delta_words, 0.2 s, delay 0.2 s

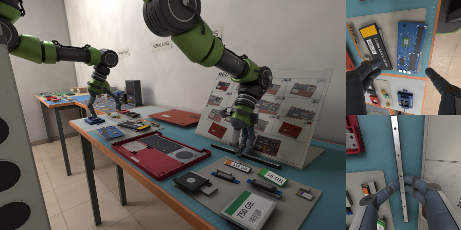R 211 272 573, 2 100 2, 76 -3 65, 7, tips 0 -16 146, 12 9 147, -12 9 147. L -313 175 856, 10 97 22, -84 20 -51, 94, tips 0 56 146, 12 -55 147, -12 -55 147. Base. Camera 1089, -1 24 97, 100 5 0

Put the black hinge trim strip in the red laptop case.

R left 2 up 19 away 2 tipaway 1 tipright 1 close 7t500511496i500493497m500493497 L down 36 away 2 tipnear 6 tipleft 2 open 1t500500500i500500500m500500500 B500500500
